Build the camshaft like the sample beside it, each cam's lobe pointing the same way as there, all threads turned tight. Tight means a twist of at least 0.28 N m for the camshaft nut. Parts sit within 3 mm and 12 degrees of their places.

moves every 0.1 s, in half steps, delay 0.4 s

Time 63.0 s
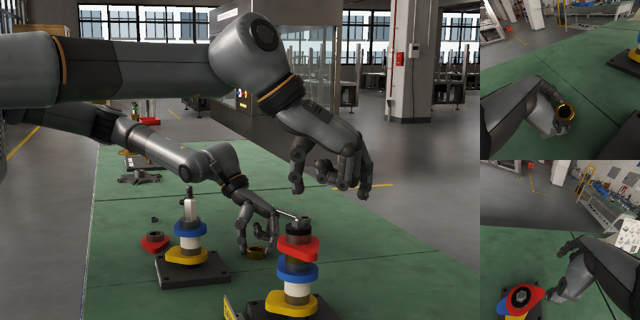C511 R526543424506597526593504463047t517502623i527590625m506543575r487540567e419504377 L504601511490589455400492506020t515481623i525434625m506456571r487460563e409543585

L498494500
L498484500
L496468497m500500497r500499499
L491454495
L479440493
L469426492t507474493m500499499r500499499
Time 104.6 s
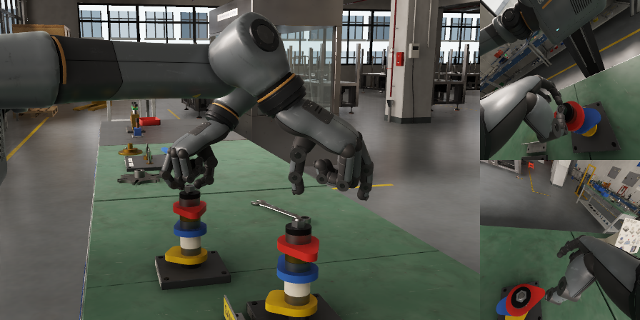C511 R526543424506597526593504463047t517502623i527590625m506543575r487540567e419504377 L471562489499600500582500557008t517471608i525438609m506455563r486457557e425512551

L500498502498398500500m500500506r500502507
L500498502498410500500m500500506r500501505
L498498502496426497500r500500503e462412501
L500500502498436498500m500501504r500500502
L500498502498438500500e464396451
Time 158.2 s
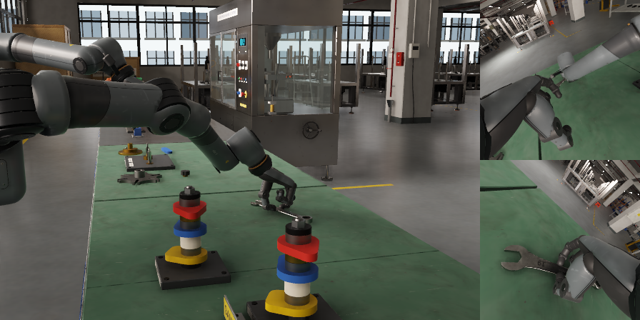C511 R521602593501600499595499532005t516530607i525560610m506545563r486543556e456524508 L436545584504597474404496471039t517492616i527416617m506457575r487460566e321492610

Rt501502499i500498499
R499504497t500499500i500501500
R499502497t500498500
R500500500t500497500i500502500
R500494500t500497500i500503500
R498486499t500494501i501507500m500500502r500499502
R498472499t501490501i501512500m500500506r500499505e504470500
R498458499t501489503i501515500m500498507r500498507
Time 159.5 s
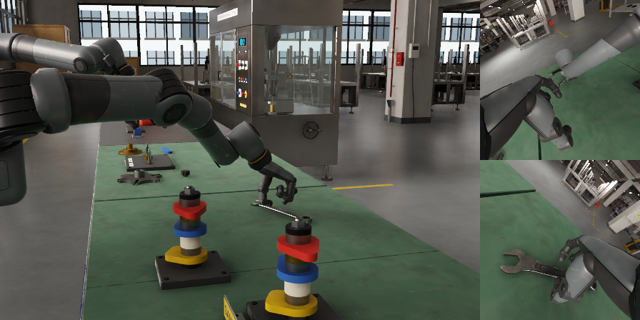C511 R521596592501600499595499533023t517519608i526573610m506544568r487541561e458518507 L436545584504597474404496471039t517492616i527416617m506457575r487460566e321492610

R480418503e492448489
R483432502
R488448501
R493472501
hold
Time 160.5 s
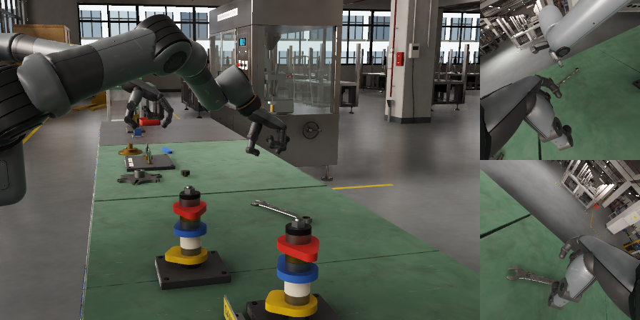C511 R514563592501600499595499532032t517513610i527579611m506544575r487540567e458495501 L436545584504597474404496471039t517492616i527416617m506457575r487460566e321492610

R503500499
hold
hold
hold
hold
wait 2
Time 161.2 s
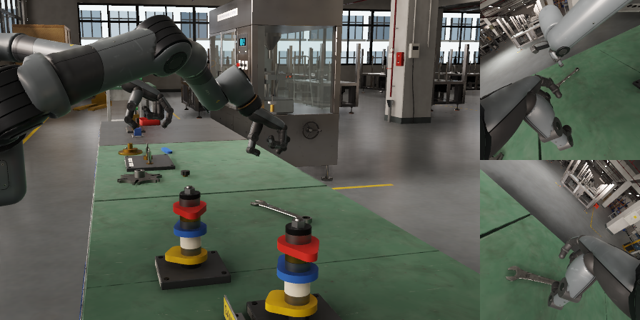C511 R514563592501600499595499532032t517513610i527579611m506544575r487540567e458495501 L436545584504597474404496471039t517492616i527416617m506457575r487460566e321492610

hold
hold
hold
hold
hold
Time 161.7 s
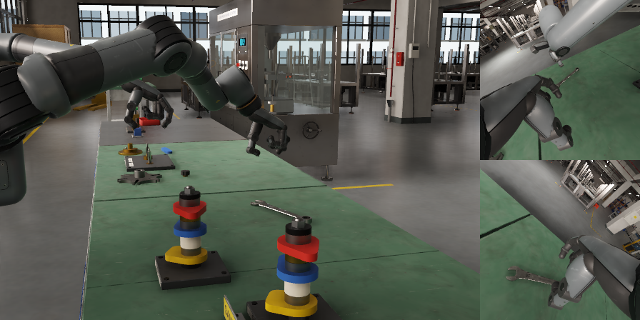C511 R514563592501600499595499532032t517513610i527579611m506544575r487540567e458495501 L436545584504597474404496471039t517492616i527416617m506457575r487460566e321492610

hold
hold
hold
hold
hold
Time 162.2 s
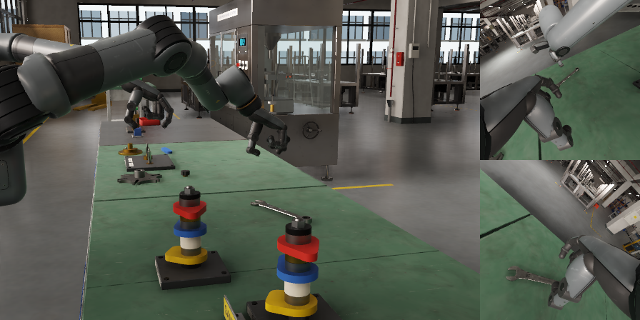C511 R514563592501600499595499532032t517513610i527579611m506544575r487540567e458495501 L436545584504597474404496471039t517492616i527416617m506457575r487460566e321492610

done
